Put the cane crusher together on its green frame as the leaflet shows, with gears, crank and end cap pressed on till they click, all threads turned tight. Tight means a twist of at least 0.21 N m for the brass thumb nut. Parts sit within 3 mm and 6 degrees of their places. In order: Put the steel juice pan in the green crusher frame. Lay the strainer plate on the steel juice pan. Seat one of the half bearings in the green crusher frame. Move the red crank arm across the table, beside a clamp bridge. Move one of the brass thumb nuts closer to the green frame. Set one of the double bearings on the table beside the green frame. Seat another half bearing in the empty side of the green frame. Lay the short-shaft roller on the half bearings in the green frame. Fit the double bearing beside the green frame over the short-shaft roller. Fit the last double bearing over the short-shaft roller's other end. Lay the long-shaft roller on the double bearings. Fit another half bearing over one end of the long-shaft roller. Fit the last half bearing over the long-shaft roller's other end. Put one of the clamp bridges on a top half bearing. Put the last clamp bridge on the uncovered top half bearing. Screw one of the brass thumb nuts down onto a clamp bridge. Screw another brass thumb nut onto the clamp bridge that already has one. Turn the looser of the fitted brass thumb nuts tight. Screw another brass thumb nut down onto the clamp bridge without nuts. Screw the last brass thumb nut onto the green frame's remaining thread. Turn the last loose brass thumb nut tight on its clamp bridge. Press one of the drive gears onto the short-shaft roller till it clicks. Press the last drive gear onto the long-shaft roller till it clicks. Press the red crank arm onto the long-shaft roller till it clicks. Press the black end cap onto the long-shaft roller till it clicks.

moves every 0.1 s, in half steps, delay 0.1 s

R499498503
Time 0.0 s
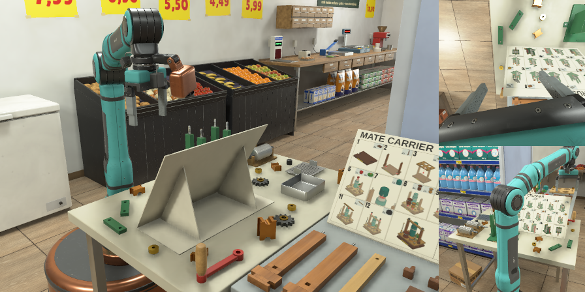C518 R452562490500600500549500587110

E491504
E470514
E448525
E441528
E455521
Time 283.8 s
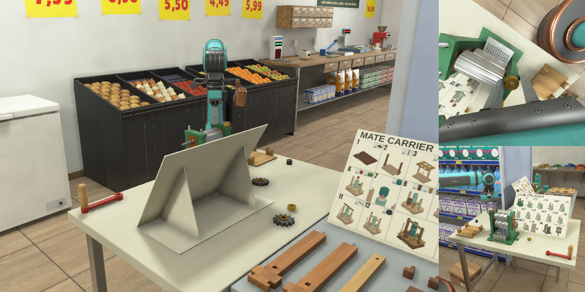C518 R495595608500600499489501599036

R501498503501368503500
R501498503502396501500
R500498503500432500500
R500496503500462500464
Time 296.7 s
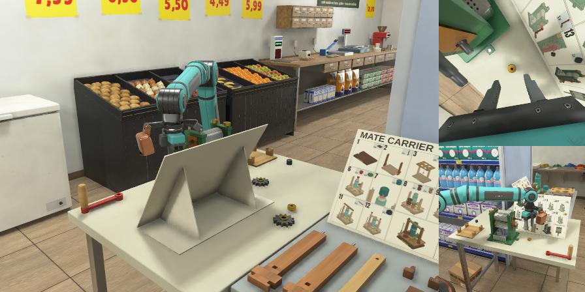C518 R460624552500600501545500410050

R501546503497474501500
hold
hold
hold
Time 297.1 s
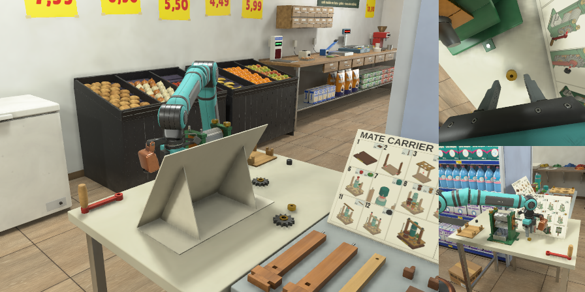C518 R460635552500600500561500421050

hold
hold
R500506503500488500500
R498516503500478500500
R498536503500472500500
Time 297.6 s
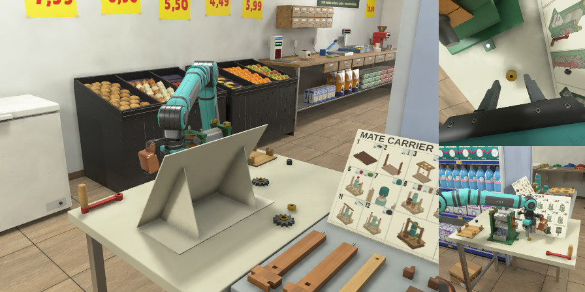C518 R460635552500600500561500421050

R496548502500476500500
R499548501500484500500
R499538501
R500522503
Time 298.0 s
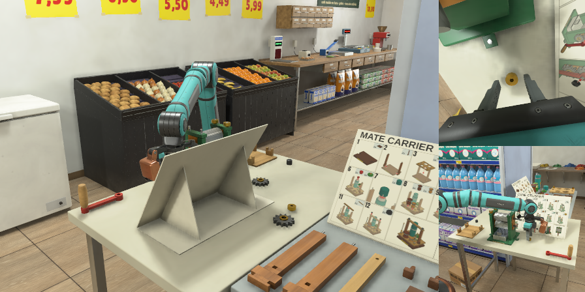C518 R459642552500600500572500430050

hold
hold
R500498503500500500460
R500498503500500500460
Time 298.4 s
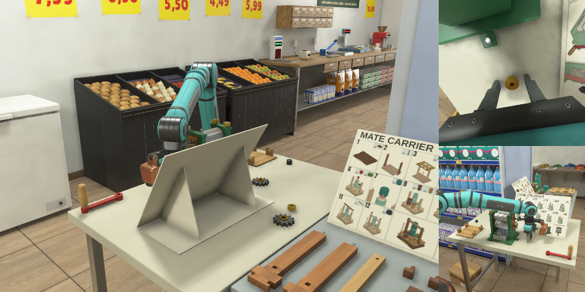C518 R459645552500600500573500431050

R501498501500500500460
R501496501500500500471
hold
R501488501
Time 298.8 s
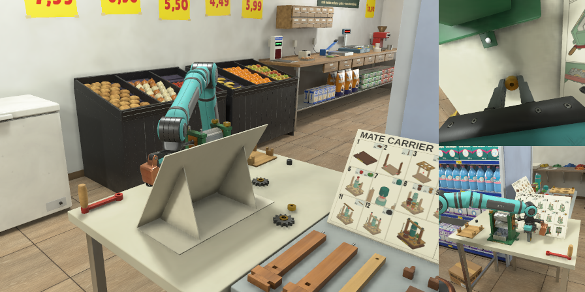C518 R459645552500600500573500432025

R501476504
R501454504
R501438504
R501436501
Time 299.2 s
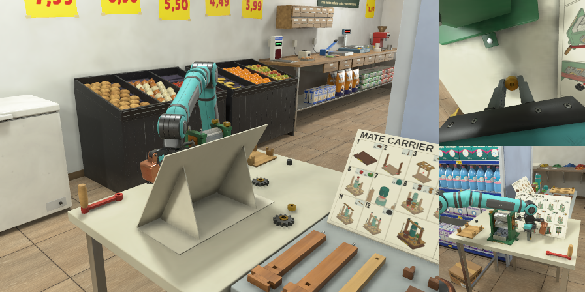C518 R459642552500600500573500432025

R501448501
R501466501
hold
hold
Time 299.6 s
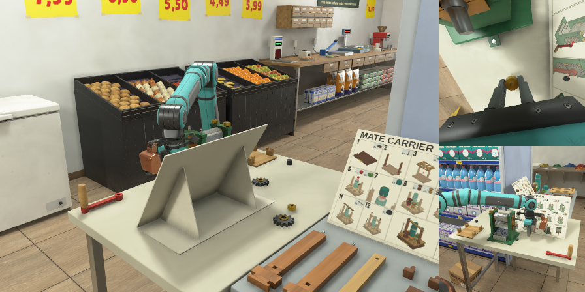C518 R459634552500600500573500432025

hold
hold
R500486503500488500500
R500474503500472500500
R500452503499444501500
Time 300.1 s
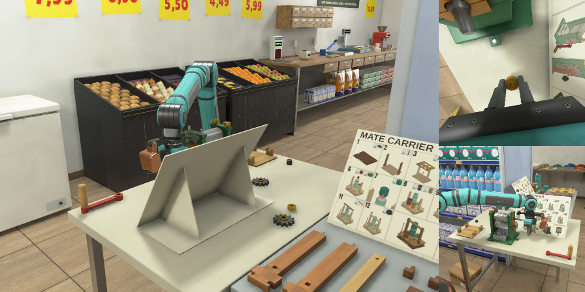C518 R459633552500600500575500433025

R501432502498420501500
R501416502498400501500
R501406502500388500500
R501402504500384500500
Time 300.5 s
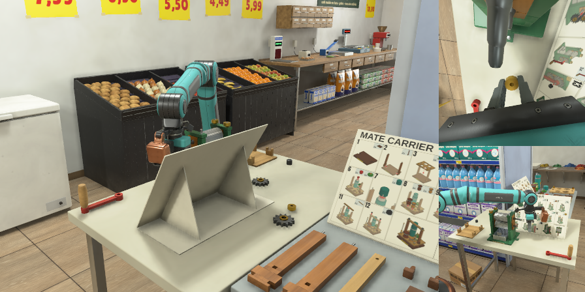C518 R459624552500600500595500470025

R501400506500380500500
R503400508500380500500
R503400512500380500500
R506402518502380501500
